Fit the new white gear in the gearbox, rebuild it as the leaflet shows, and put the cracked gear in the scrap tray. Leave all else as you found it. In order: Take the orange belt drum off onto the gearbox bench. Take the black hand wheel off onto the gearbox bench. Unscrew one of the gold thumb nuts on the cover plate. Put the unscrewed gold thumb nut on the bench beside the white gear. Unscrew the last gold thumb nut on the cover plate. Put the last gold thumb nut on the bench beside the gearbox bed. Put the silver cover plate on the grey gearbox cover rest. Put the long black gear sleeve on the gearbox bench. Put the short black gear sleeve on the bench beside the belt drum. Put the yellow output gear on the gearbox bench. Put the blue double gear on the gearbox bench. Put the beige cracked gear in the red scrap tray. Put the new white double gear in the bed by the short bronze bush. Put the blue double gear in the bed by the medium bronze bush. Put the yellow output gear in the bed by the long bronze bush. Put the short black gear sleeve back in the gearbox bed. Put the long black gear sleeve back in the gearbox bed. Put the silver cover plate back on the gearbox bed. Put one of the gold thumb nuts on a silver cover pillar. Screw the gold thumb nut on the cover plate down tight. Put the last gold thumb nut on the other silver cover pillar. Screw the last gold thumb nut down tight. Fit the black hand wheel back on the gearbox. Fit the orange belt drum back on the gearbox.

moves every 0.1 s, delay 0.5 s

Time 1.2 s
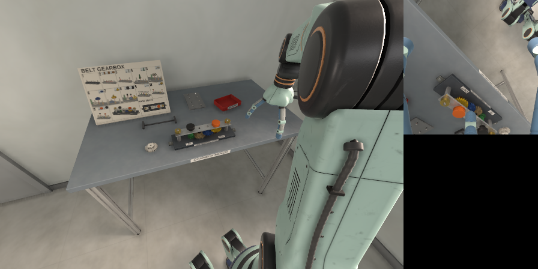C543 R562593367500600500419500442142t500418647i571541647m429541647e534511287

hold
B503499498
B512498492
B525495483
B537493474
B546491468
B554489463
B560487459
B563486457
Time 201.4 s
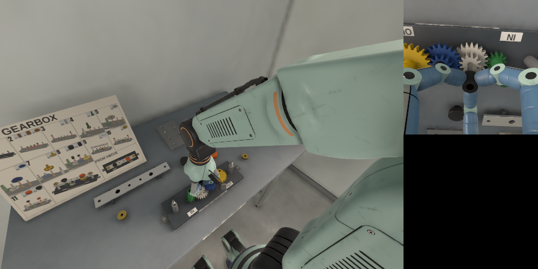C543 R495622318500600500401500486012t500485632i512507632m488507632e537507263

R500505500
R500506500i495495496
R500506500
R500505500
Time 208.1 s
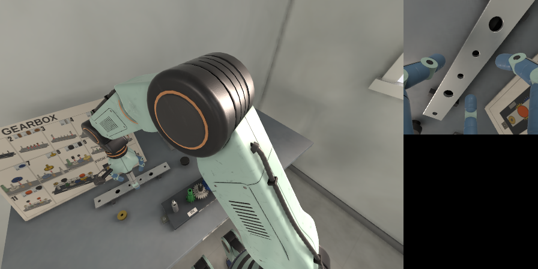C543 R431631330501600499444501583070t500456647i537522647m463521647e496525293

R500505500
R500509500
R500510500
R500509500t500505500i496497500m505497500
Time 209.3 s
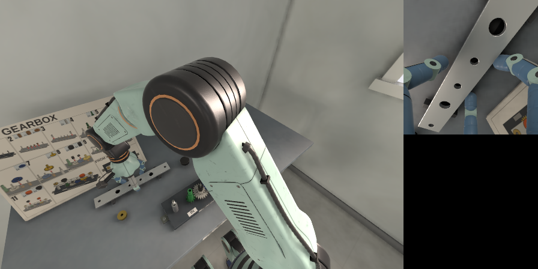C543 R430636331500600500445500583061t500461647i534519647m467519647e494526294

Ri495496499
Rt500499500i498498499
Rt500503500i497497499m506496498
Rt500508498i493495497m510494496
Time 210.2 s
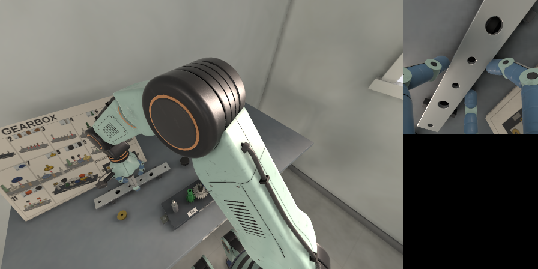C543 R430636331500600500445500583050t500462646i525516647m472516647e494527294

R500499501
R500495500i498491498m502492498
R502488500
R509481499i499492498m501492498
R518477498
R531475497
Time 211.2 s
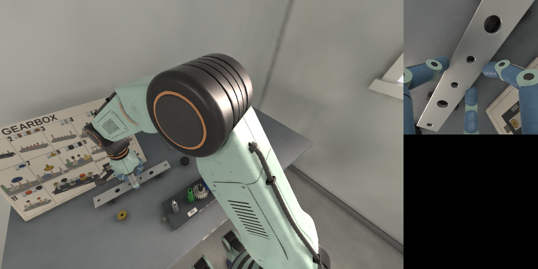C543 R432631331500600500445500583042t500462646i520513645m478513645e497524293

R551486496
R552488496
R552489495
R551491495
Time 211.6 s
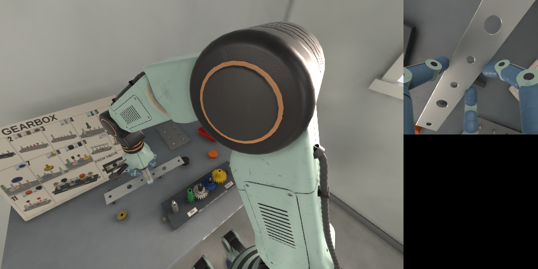C543 R448621329499600500445500583042t500462646i520513645m478513645e511515286

R550493495
R543497496
R535501497
R523504499
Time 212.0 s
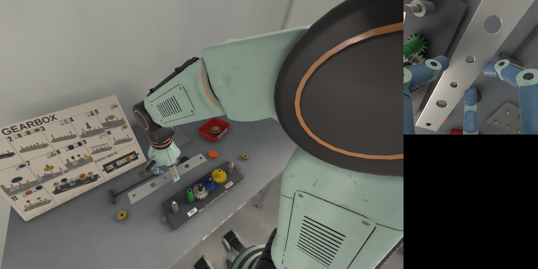C543 R471615326499600499444500583043t500462646i521513646m478513646e526509275

R512506500500499499500
R505505500
hold
hold
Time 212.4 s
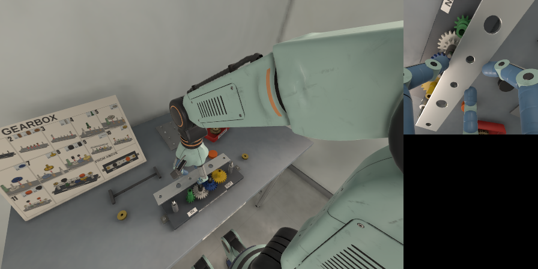C543 R491613324499600499444500583043t500462646i521513646m477513646e536507263

hold
hold
R499500501501500499500
R499501501
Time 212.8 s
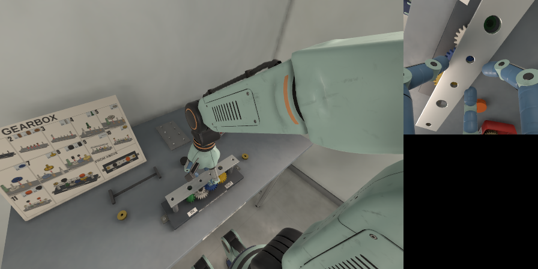C543 R498615323500600499443500582043t500462646i521513646m477513646e537507260

R499503500
R500505500
R500504500
R500503500
R500503500
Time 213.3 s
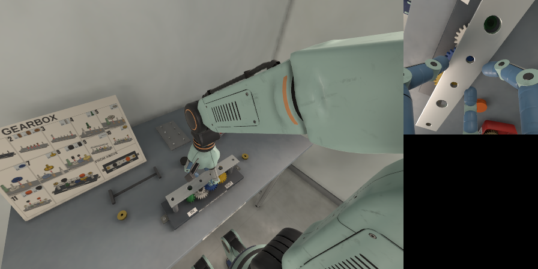C543 R498615323500600500443500582043t500462646i521513646m477513646e537507260

R500504500
R500504500
R500504500
R500504500
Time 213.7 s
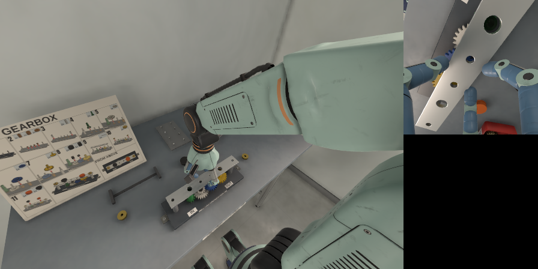C543 R498617323501600500443500582043t500462646i521513646m477513646e536507262

R500504500
R500504500
R500504500
R500504500
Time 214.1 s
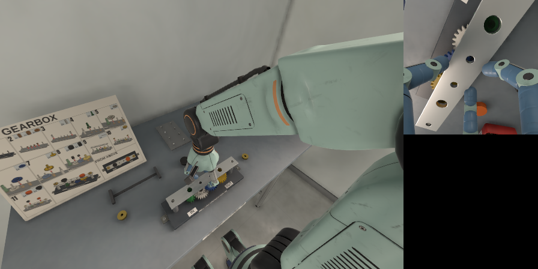C543 R498618323501600500443500582043t500462646i521513646m477513646e536507262

R500503500
R500503500
R501504500
R501504500
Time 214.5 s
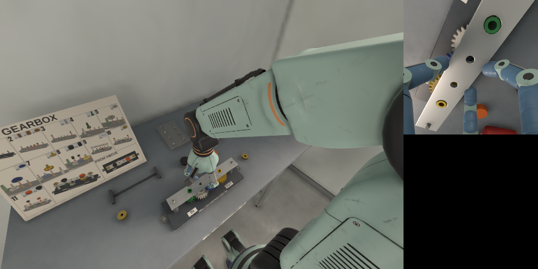C543 R498620323501600500443500582043t500462646i521513646m477513646e535507264

R500503500
hold
hold
hold
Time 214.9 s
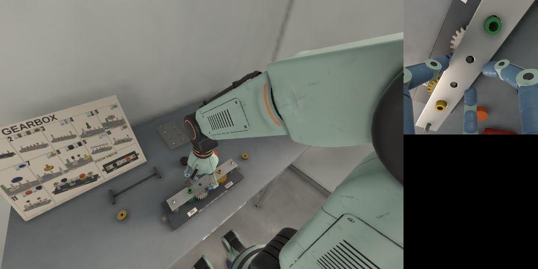C543 R497622323501600500443500582043t500462646i521513646m477513646e534507265

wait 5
Rt500507498i500496499m500497499
Rt500501500i500499500m500499500
Rt500498500i502501500m498501500
Rt500496500i504502500m496502500
Rt500492500i514507501m487507501
Rt500491500i518509501m485508501
Rt500497500i513507501m489506501
Rt500503500i506503500m495503500
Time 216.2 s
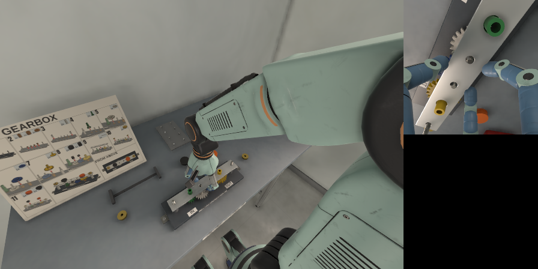C543 R498624323501600500443500582044t500460647i520513646m477513646e534507265

hold
Rt500503500
hold
hold
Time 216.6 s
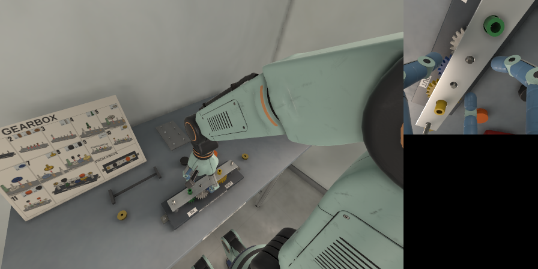C543 R498624323501600500443500582070t500452647i535520647m465520647e534507265

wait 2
R500495500
R500486500
R503480502500498500500t500511500i491495500m509495500
R509481507500494500500t500512500i490494500m510494500
R518485514500490500500t500512500i490494500m510494500
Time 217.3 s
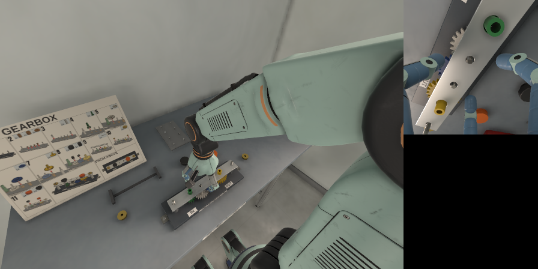C543 R498624323501600500443500582071t500456647i538522647m462522646e534507265

R529488522500488500500t500503499i497498499m503498499
R537491528500487500500t500506498i492495498m508496498
R541494531500487499500t500501500i499499500m501500500
R542498532500487499500t500504499i496498499m504498499
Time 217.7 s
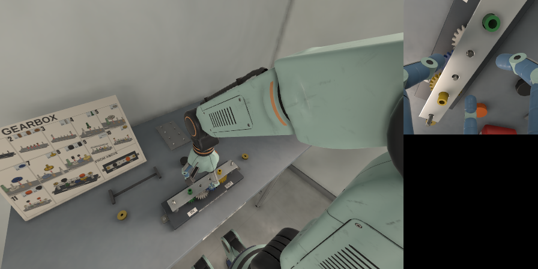C543 R498618324501600500442500582067t500458647i536521647m464521647e535507262

R542502533500487499500t500500501i500500501m500500501
R542506533501487499500t500501500i497499500m502499500
R542511532501487499500t500500501i501500501m500500501
R540517530501487499500t500502499i497498499m503498499
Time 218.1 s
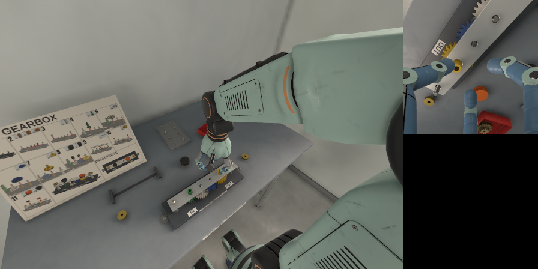C543 R510613332499600500429500571045t500469646i527515646m473515646e533507261

R536524528500487498500t500500501i501501501m499500501
R529529523500489498500
R520532516501491499500t500499501
R511528508501494499500i501500500
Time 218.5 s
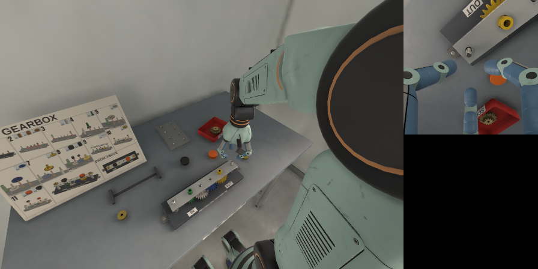C543 R528613346499600499417500556040t500472646i524514646m476514646e529508270

R505521503501497499500
R502513501
hold
hold
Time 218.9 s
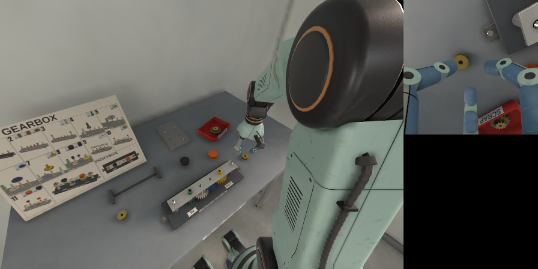C543 R543622357500600499408500539039t500472647i524514647m476514647e531511286

R499500500500499500500
hold
R500500500500500500500
R500502500500499500500
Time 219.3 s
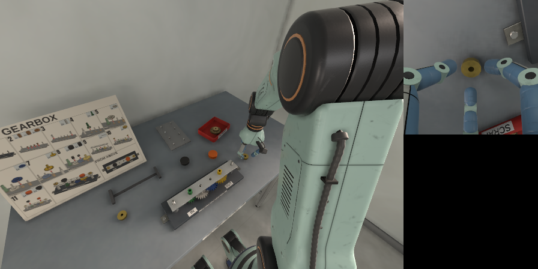C543 R547632359500600500406501534040t500472647i524514647m475514647e532514293

R500507500500497500500
R500511500500497500500
R500511500
R499508500
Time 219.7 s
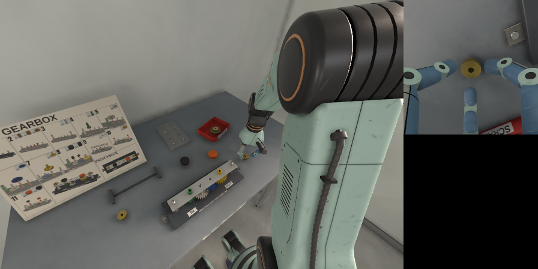C543 R546632359500600500406501533040t500472647i525514647m475514647e532514294

hold
hold
Rt500506500i496498500m505498500
Ri495498500m505497500
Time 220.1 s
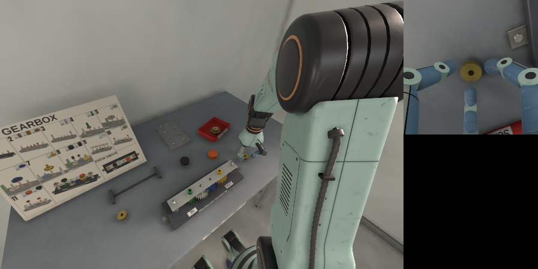C543 R546635359501600500405501531040t500472647i525514647m475514647e532515295

Rt500506500i495497500m505497500
Rt500506500i495497500m505497500
Rt500506500i495497500m505497500
Rt500501500i498499500m505497500
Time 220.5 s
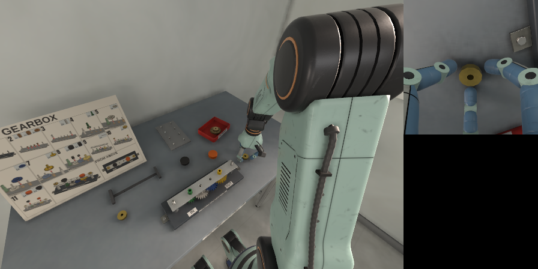C543 R546637359501600500405501530040t500472647i524514647m476514647e532515297

R500501500t500505497i494496497m506496497
Rt500510495i488493494m512493493
Rt500511495i488493493m512493493
Ri488493494
